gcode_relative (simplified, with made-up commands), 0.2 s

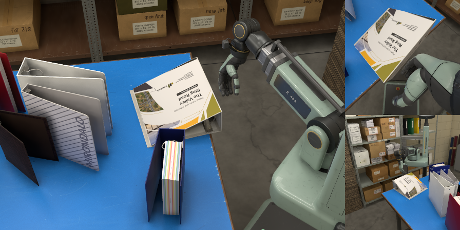R 439 -36 1029, -50 53 -69, 70 -22 -68, 61, tips 15 9 124, 21 85 126, 4 85 125, -13 86 122. Camera -166 1087 2357, 40 -52 -75, -80 -60 -1

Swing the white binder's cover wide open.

G91 G1 X0.6 Y-13.6 Z-25.6 A4.3 B2.4 C-3.2 S61.5
